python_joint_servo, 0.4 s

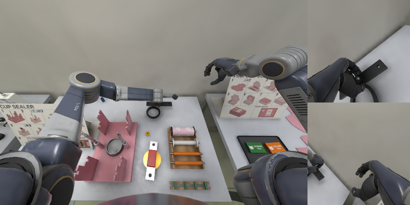R joints 74 82 -63 112 75 -69 20, 502 -271 1095, 25 7 -97, 93 25 26, 38, tips 15 21 124, 23 73 126, 6 74 126, -10 40 66, -21 39 60. L joints 4 83 -115 72 49 -55 89, 568 -42 813, 0 -3 -100, -100 6 0, 28, tips 14 -25 124, 20 -67 125, 4 -67 125, -12 -67 121, -28 -63 109. Torso joints 556. Base. Head 0 52. Camera 109 -2 1410, 61 0 -79, 0 -100 0
right.servo_j([1.297, 1.433, -1.095, 1.950, 1.310, -1.206, 0.344])
right.gripper.move(0.038)
right.move_thumb(0.015, 0.021, 0.124)
right.move_index(0.023, 0.073, 0.126)
right.move_middle(0.006, 0.074, 0.126)
right.move_ring(-0.010, 0.040, 0.066)
right.move_little(-0.021, 0.039, 0.060)
left.servo_j([0.062, 1.454, -2.000, 1.253, 0.863, -0.952, 1.547])
left.gripper.move(0.028)
left.move_thumb(0.014, -0.025, 0.124)
left.move_index(0.020, -0.067, 0.125)
left.move_middle(0.004, -0.067, 0.125)
left.move_ring(-0.012, -0.067, 0.121)
left.move_little(-0.028, -0.063, 0.109)
torso.move(0.556)
base.move(0.000, 0.000, 0.000)
head.move(0.000, 0.908)

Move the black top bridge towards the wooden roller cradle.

right.servo_j([1.296, 1.435, -1.094, 1.950, 1.312, -1.207, 0.345])
right.move_index(0.023, 0.074, 0.126)
right.move_little(-0.021, 0.039, 0.059)
left.servo_j([-0.226, 1.411, -1.947, 0.979, 0.941, -0.973, 1.512])
left.gripper.move(0.013)
left.move_thumb(0.016, -0.063, 0.108)
left.move_index(0.020, -0.045, 0.117)
left.move_middle(0.005, -0.056, 0.121)
left.move_ring(-0.013, -0.062, 0.120)
head.move(-0.003, 0.906)
